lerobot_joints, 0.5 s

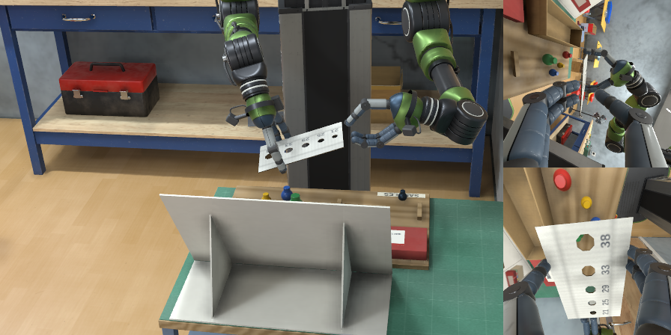R joints -4 -14 116 12 -61 -168, 440 -129 157, -1 34 -94, -100 4 3, 106, tips 0 -62 146, 12 62 147, -12 62 147. L joints 7 4 73 108 -103 81, 459 32 215, -5 -94 -34, 0 -34 94, 22, tips 0 20 145, 12 -19 147, -12 -19 147. Torso joints 816. Base. Camera 2076 -109 1074, -86 -5 -50, -2 100 -7
{"right_j1.pos": -3.9, "right_j2.pos": -13.7, "right_j3.pos": 115.7, "right_j4.pos": 12.4, "right_j5.pos": -61.3, "right_j6.pos": -168.3, "right_grip.pos": 84, "right_thumb_x.pos": 0.0, "right_thumb_y.pos": -61.7, "right_thumb_z.pos": 146.1, "right_index_x.pos": 11.5, "right_index_y.pos": 61.6, "right_index_z.pos": 146.9, "right_middle_x.pos": -11.5, "right_middle_y.pos": 62.0, "right_middle_z.pos": 147.2, "left_j1.pos": 6.6, "left_j2.pos": 4.3, "left_j3.pos": 72.9, "left_j4.pos": 108.2, "left_j5.pos": -102.7, "left_j6.pos": 81.5, "left_grip.pos": 17, "left_thumb_x.pos": 0.0, "left_thumb_y.pos": 20.1, "left_thumb_z.pos": 145.2, "left_index_x.pos": 11.5, "left_index_y.pos": -18.9, "left_index_z.pos": 146.5, "left_middle_x.pos": -11.5, "left_middle_y.pos": -18.9, "left_middle_z.pos": 146.5, "t1.pos": 815.8, "forward.pos": 0.0, "left.pos": 0.0, "turn_left.pos": 0.0}

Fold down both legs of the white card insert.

{"right_j1.pos": -3.6, "right_j2.pos": -13.8, "right_j3.pos": 115.8, "right_j4.pos": 12.7, "right_j5.pos": -61.3, "right_j6.pos": -168.6, "right_grip.pos": 73, "right_thumb_x.pos": 0.0, "right_thumb_y.pos": -51.9, "right_thumb_z.pos": 147.8, "right_index_x.pos": 11.5, "right_index_y.pos": 52.3, "right_index_z.pos": 148.2, "right_middle_x.pos": -11.5, "right_middle_y.pos": 54.5, "right_middle_z.pos": 148.3, "left_j1.pos": 6.3, "left_j2.pos": 2.8, "left_j3.pos": 73.8, "left_j4.pos": 108.2, "left_j5.pos": -102.8, "left_j6.pos": 80.8, "left_grip.pos": 17, "left_thumb_x.pos": 0.0, "left_thumb_y.pos": 20.1, "left_thumb_z.pos": 145.1, "left_index_x.pos": 11.5, "left_index_y.pos": -18.6, "left_index_z.pos": 146.4, "left_middle_x.pos": -11.5, "left_middle_y.pos": -18.6, "left_middle_z.pos": 146.4, "t1.pos": 815.9, "forward.pos": 0.2, "left.pos": -0.1, "turn_left.pos": 0.0}
